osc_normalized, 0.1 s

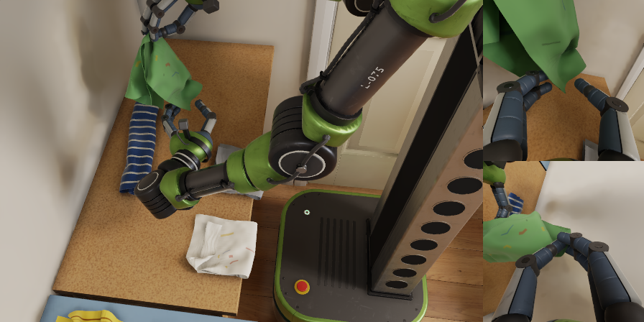R 510 -20 1110, 65 54 -53, 41 34 85, 0, tips 0 -5 146, 12 0 144, -12 6 148. L 468 -13 906, 27 -96 -3, -96 -27 0, 34, tips 0 26 146, 12 -26 147, -12 -25 147. Base. Camera 229 659 1697, 10 -56 -82, -99 -14 -3

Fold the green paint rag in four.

[0.000, 0.000, 0.000, 0.000, 0.000, 0.000, 1.00, 0.000, 0.000, 0.000, 0.000, 0.000, 0.000, 0.000, 0.000, 0.000, 0.000, 0.000, 0.000, 0.000, 0.000, 0.000, 0.46, 0.000, 0.000, 0.000, 0.000, 0.000, 0.000, 0.000, 0.000, 0.000, 0.000, 0.000, 0.000]
